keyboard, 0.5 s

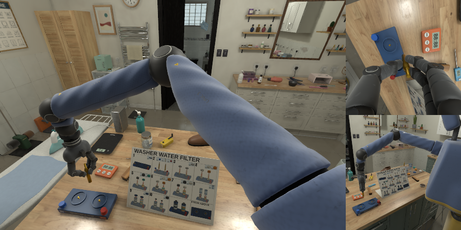R -418 620 509, 0 100 0, 48 0 88, 2, tips 0 -12 176, 15 13 178, -15 11 177. Base. Camera 796, 0 51 86, 100 0 0

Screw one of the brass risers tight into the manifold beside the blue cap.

> a54 f40 s45 q6 x2
